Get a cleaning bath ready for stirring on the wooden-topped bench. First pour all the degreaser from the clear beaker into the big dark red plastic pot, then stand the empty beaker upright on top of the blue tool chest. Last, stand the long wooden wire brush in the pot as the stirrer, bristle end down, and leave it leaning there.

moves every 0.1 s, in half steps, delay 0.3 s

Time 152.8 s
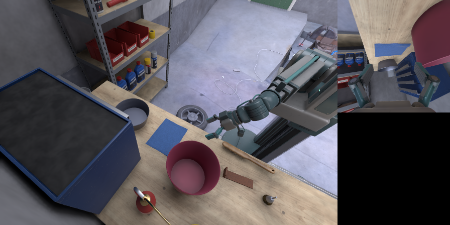C552 R553659348431573502477481404096e612617363

hold
R492498503498504500500
R481496509494508501497
R464492515488518500500
R446488522480526501500
R433486526476532501500
R427484528474534502495
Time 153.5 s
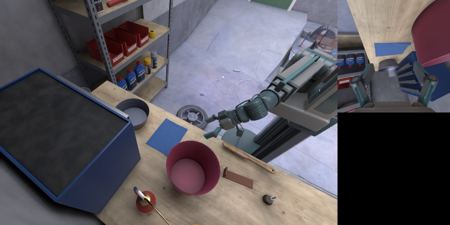C552 R551659349431572502474479406093e610617363

R425484529474536500500
R424484531474536500497
R423484529474536500500
R423484529472536502500
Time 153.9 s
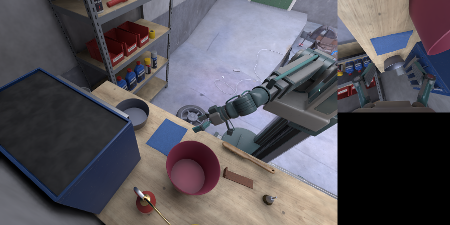C552 R539656354432573505457466416088e601615364

R423484529472536502500
R426486531474536502496
R424488531474536502500
R425490529474536502497
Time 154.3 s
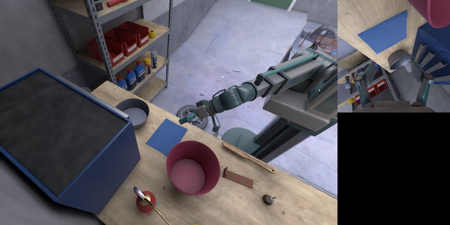C552 R526653359433574508440453435085e587612366

R424490531474538500500
R425490529474538500500
R424492531474536502500
R423492529474536502496
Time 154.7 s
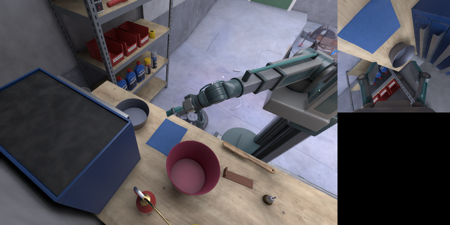C552 R512651364435575510429444459078e573610369

R424494531472536502500
R425494529472536500500
R426496531474536500497
R425496529474536502495
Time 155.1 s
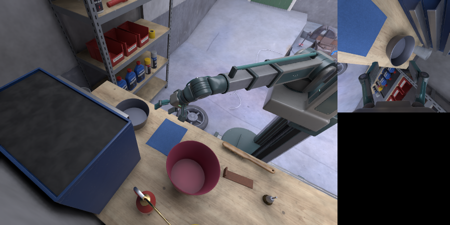C552 R498650369437577512422439486074e559608371

R423498529474536502500
R423498529474536502500
R424498531474536500500
R426498531472536500495
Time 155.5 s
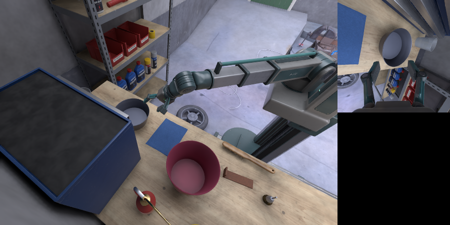C552 R485649375440579513422439514069e544606375

R425498529472536502500
R425500529474536502500
R423500529474536502500
R423502529474536500496
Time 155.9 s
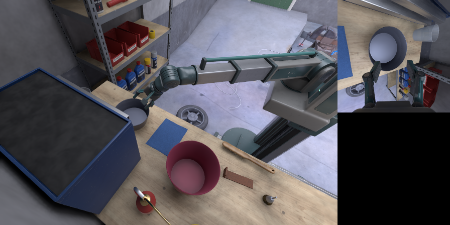C552 R471648380443581512429443541064e529604379

R424504531472536500500
R425504529472536500500
R425504529474536502500
R423506529474536502495
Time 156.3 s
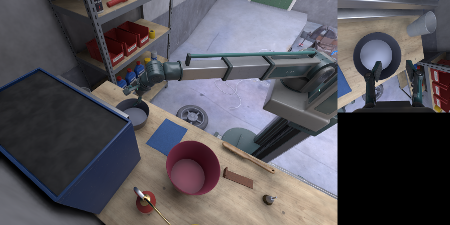C552 R457649385445583511441452565060e514603384

R423506529474536502500
R424508531472536502500
R423508529472536500500
R425510529474536500496
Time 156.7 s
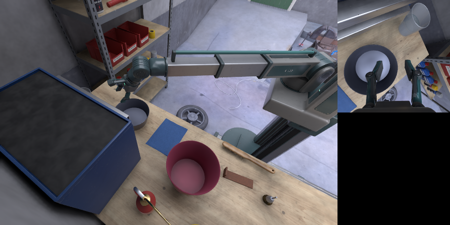C552 R444650390447584510458464584055e500603389

R423510529474536500500
R423510529474536502500
R425510527474536502500
R429510528474534502497
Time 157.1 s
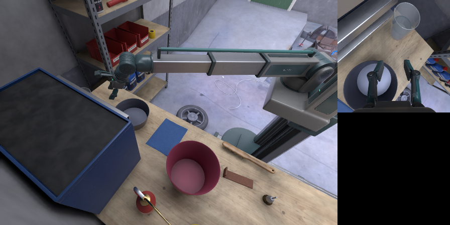C552 R430651395449586507479480596051e485604395

R439508525478530501500
R452506519482522501500
R471502510490514501500
hold
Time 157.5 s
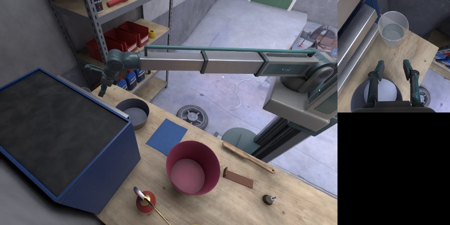C552 R417653400450586504501496600048e471605400

R496500503
hold
hold
B502500500
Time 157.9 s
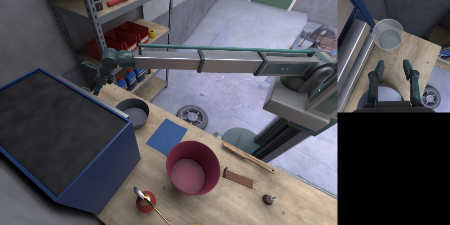C552 R412654402450586503509502600048e465606403

B511500500
B526500500
B538500500
R494506503498500498500 B542500500
B535500500
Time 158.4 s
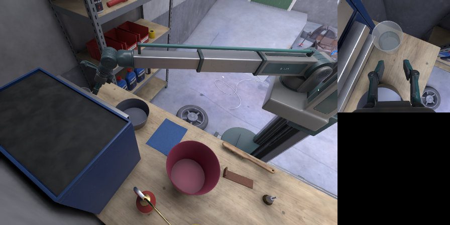C552 R409653403449586503509502600048e463606404

B519500500
hold
hold
hold
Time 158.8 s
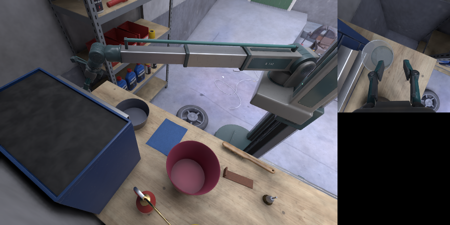C552 R394654413450587502509503600048e449606413

hold
hold
hold
hold
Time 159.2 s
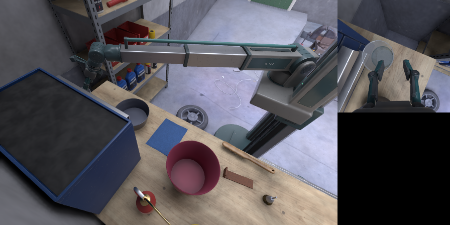C552 R395654412450587502509502600048e448605413

hold
R494512501500500500496
R486526500500500500490
R478542501
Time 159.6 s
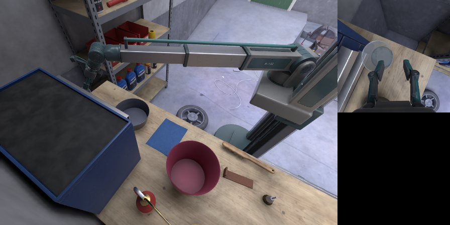C552 R395654412450587502509502600048e448606414

R472552500500500500488
R470556500
R468556500500500500496
R474548502
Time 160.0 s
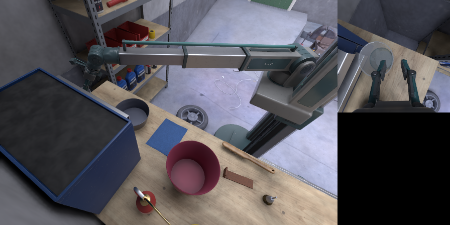C552 R392659412450587502509502600037e446609414

R480538501
R488522500
hold
hold
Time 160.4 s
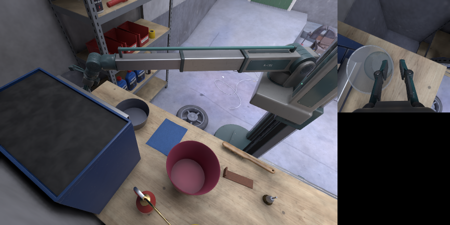C552 R387668412450587502509502600029e441618414

R500500500500500500471
hold
hold
hold
hold
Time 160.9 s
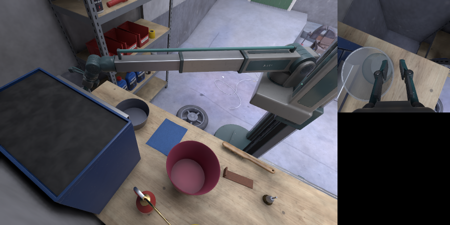C552 R386670412450587502509502600029e439620414

hold
hold
hold
R503496504
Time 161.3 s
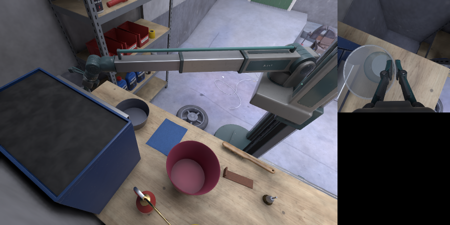C552 R386670412450587502509502600007e439620413

R508486513
R515470524
R521442533
R525418537
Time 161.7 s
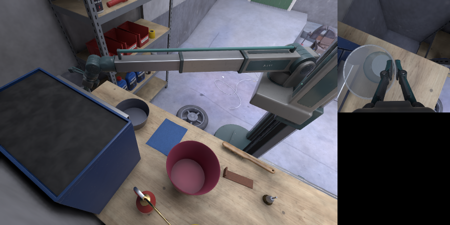C552 R386670412450587503509502600007e439620413

R525406535
R523408531
R515420524
R511438519
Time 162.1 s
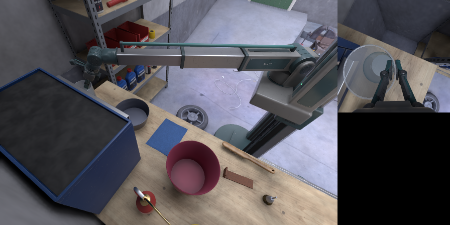C552 R390658419450587503509502600007e444609420

R506462511
hold
hold
hold
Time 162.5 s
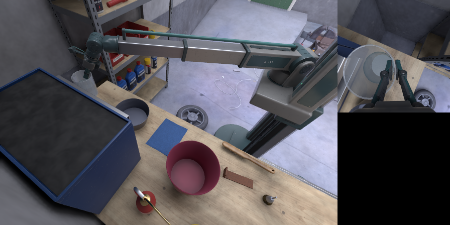C552 R392647423450587503509502600007e445600422

R518494487498496500500
R541492476498492500500
R571488458500486502500
R592486447500480502500
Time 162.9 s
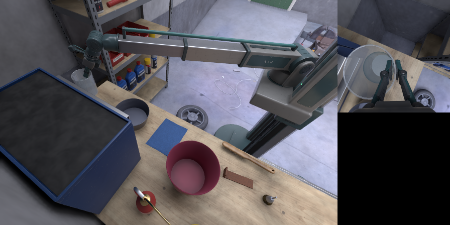C552 R393646423450587503509502600007e446599423

R606486437500476502500
R612486432500474502500
R615486429502474502500
R615486429502474500500
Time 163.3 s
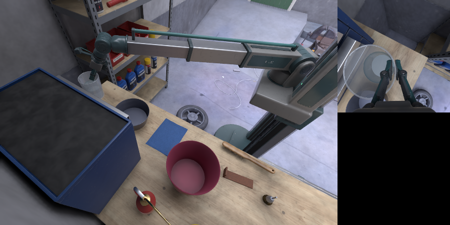C552 R405645416450586499499501600007e456598419

R615486429502474500500
R613486430502474500500
R614486432502474502500
R616486431500474502500
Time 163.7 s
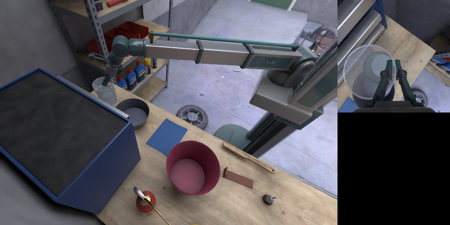C552 R425643403450586492483499599007e476596412

R616486431500474502500
R616486431502474500500
R615486429502476500500
R613486430502476502500
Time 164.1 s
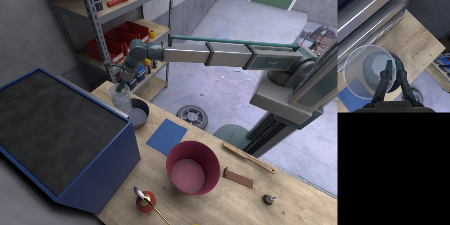C552 R449641389451586485466497594007e501595403

R611486428505476503500
R607482426509478505500
R603480425513482506500
R596478422516484510500
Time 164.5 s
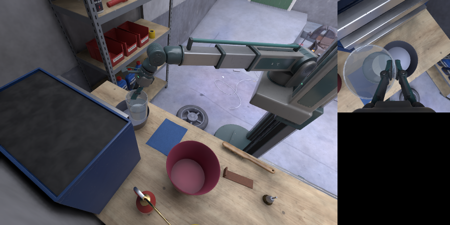C552 R466639378453586480453495588007e515594397

R590476419520488513500
R585474415523492517500
R578470410527496518500
R572468409529498522500
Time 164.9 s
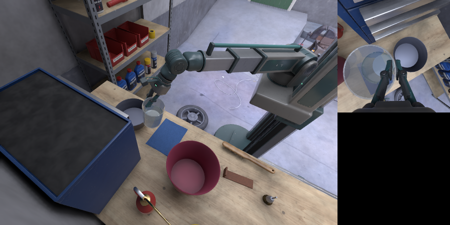C552 R484636365450585483444484581007e533592385

R568466410534498524500
R565468414534498526500
R556472425534500524500
R546478439532500524500
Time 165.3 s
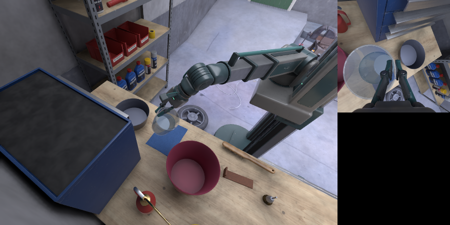C552 R498631349440580496446463575007e551590366

R534484453529500522500
R527490464529500522500
R522492471527500520500
R521494475527500518500
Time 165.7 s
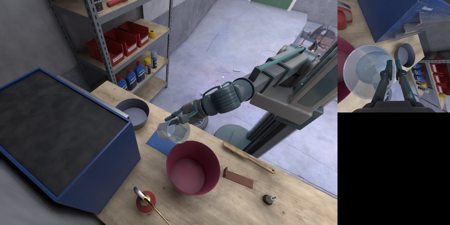C552 R508627336428569512453440565007e566591347

R515496480523500517500
R514498484520500515500
R510500488520500513500
R510498488518500512500
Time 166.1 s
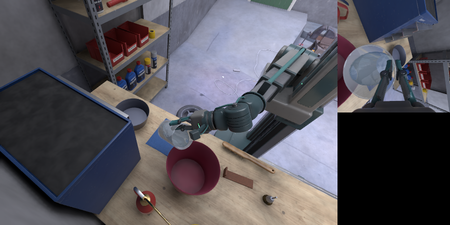C552 R512626331421556523462424553007e574596336

R509498489518500512500
R509498489516500512500
R509500489518500512500
R509498489518500514500
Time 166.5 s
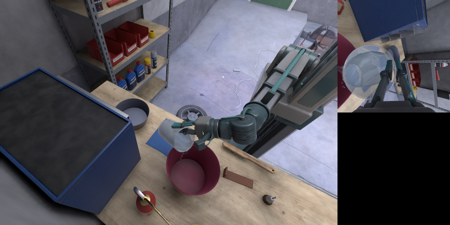C552 R514626328416546529469416544007e578601331

R509498489518500514500
R510498488516500512500
R512498486516500512500
R512496486518500514500
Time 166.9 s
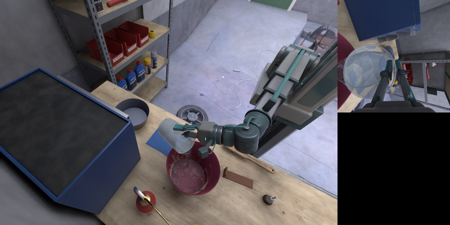C552 R515626326413536534476409534007e580606326

R510496486518500514500
R510496486518500514500
R512496484518500514500
R512496484518500514500
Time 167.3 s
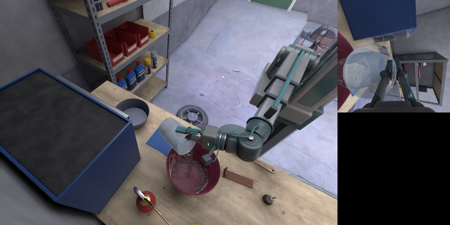C552 R517626324411525537483404524007e583611323

R512496484518500512500
R510496486518500512500
R512496484518500514500
R514498484520500515500
